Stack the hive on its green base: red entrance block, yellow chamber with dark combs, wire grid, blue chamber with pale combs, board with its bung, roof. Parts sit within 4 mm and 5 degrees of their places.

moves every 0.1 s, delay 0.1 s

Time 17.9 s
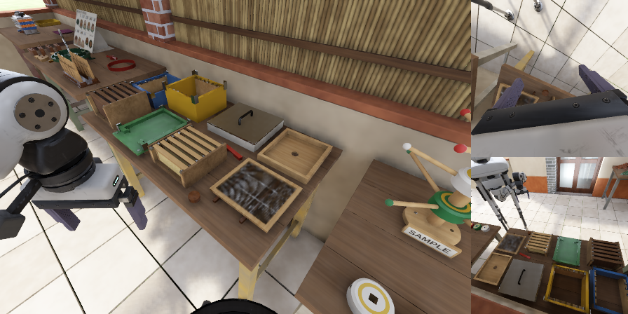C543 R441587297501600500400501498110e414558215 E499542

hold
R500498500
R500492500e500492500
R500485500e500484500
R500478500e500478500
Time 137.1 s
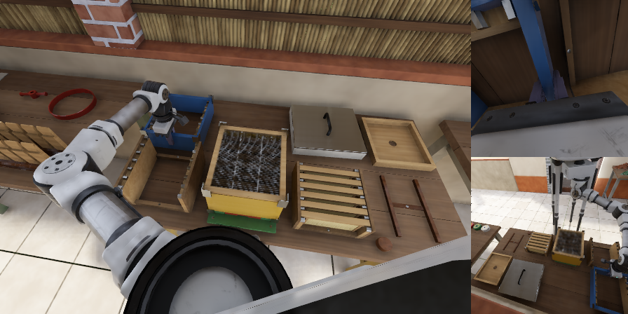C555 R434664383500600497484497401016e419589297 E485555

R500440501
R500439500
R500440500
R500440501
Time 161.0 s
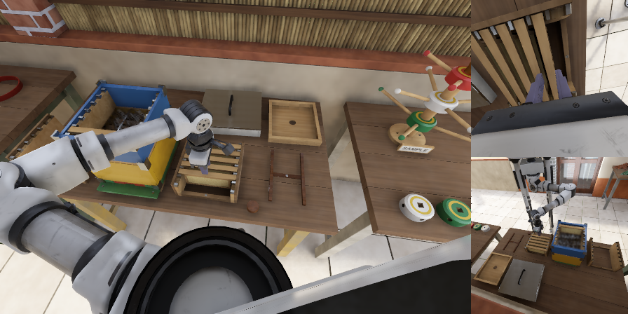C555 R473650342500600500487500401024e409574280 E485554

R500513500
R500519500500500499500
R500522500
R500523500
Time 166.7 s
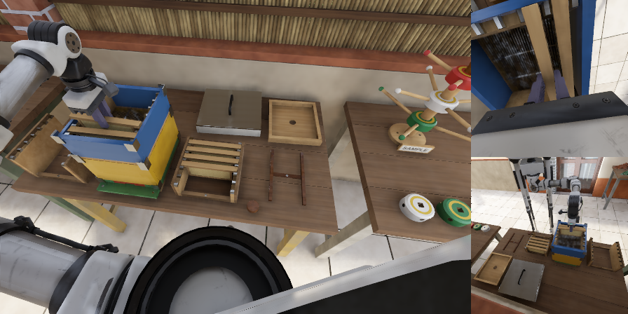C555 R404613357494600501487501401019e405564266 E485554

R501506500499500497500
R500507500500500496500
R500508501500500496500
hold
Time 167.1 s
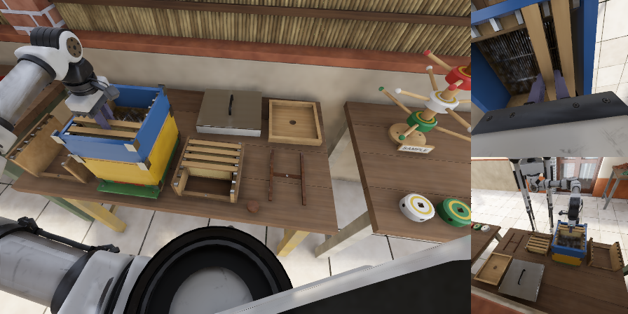C555 R405615357498600500487500401019e405565266 E485554

R500502501
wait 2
R500501501500500500510
R500501501500500500505
hold
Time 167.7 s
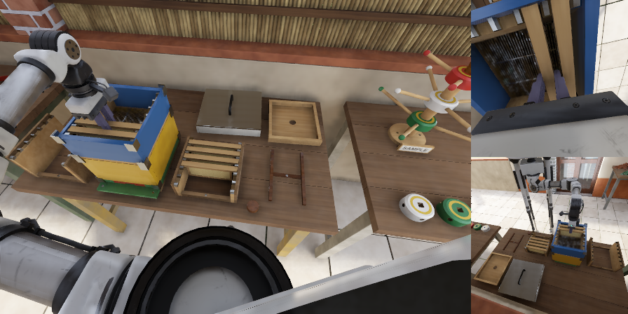C555 R404617357500600500487500401019e405566267 E485554

hold
hold
hold
R499496500
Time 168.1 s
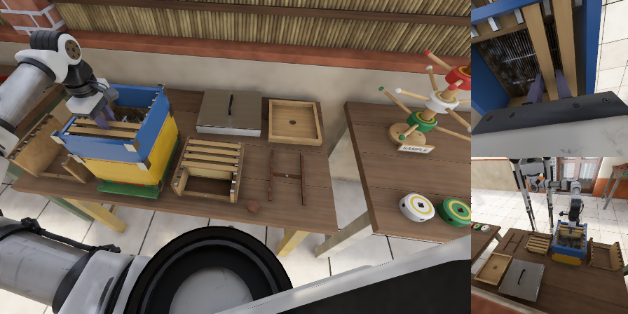C555 R404617357500600500487500401024e405566267 E485554

R499488500
R500475500
R502461500
R512460499
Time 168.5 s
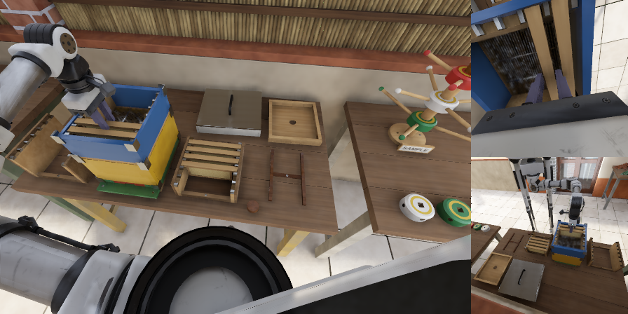C555 R404612357500600500487500401024e405564267 E485554

R528471497
R543487495
R552498495
R556505495
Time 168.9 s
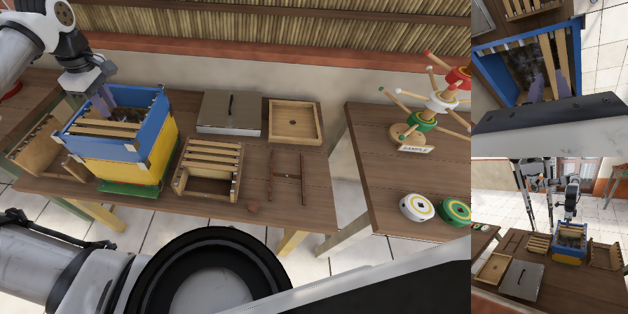C555 R417599356500600500487500401024e407557267 E485554

R557509494
R555515494
R552523495
R547533496
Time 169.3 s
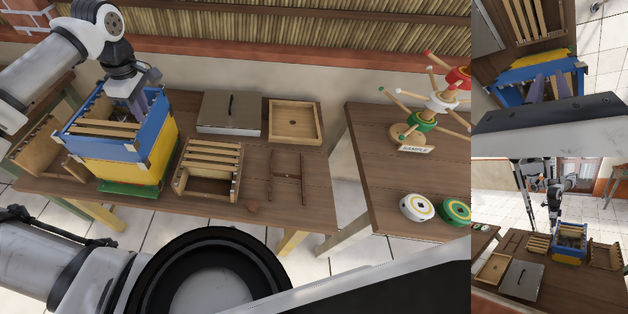C555 R440604353500600500487500401024e407558270 E485554

R541541496
R536545497
R534546497
R534546497
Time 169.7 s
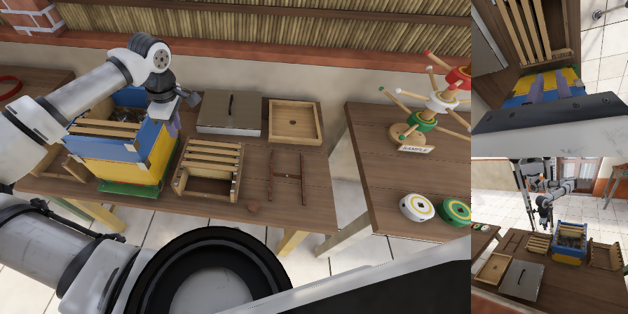C555 R457621352500600500487500401024e408565277 E485554

R534547497e505525519
R531546497e505525517
R525545498e505525515
R516536498
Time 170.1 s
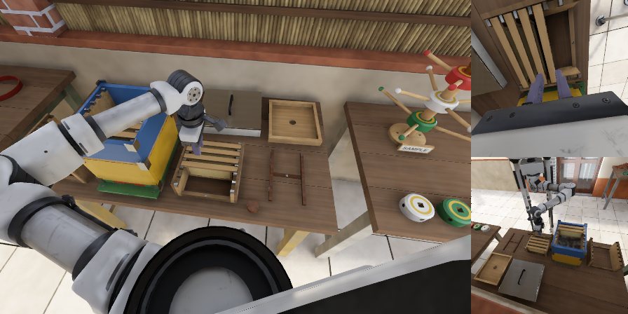C555 R469638351500600500487500401024e410572282 E485554

R509524499
R502513499
hold
hold
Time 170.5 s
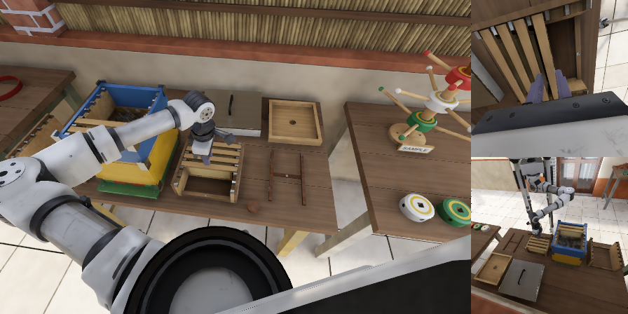C555 R474650350500600500487500401024e411579285 E485554

hold
hold
R500500500
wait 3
R500506500
R500513500
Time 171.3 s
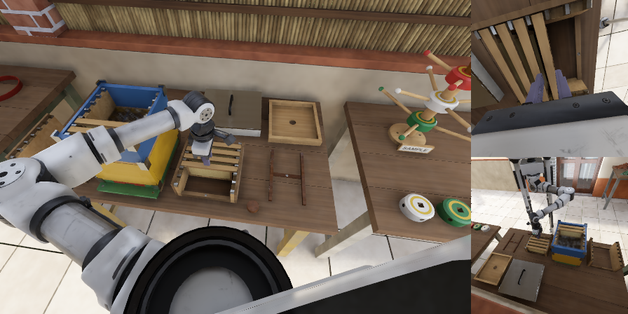C555 R474651350500600500487500401024e411579285 E485554

R500519500
R501522500
R501523501
R500520500
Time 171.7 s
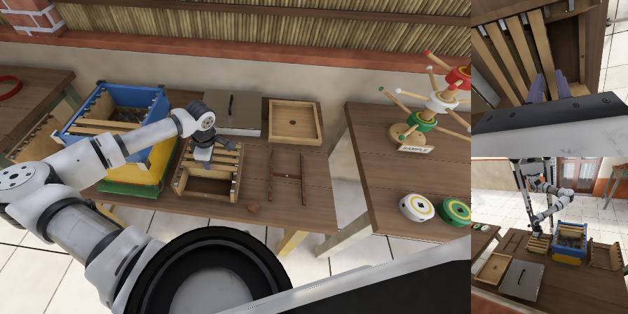C555 R474658350500600500487500401024e411582286 E485554

R499513500
R500506500
hold
hold
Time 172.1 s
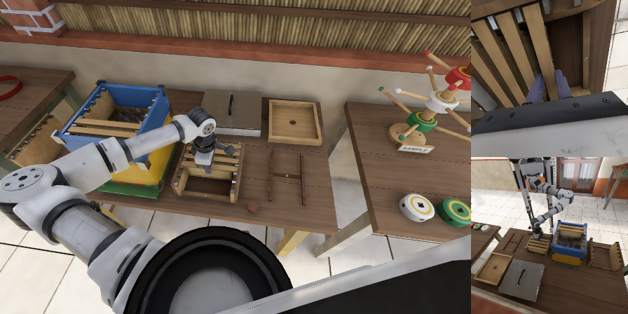C555 R474663350500600500487500401024e412585286 E485554

R500500500500501500476
hold
hold
hold
hold
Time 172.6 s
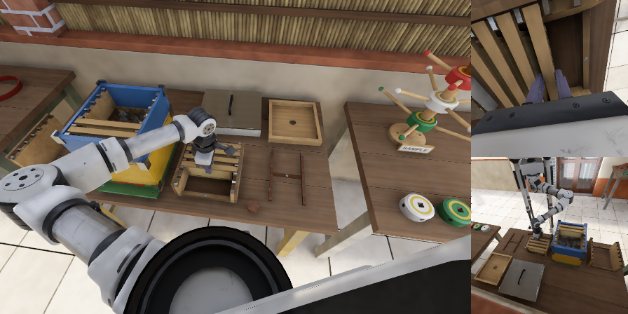C555 R474663350500600500486500401019e412585286 E485554

hold
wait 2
R500493500
R500484500
R500469500
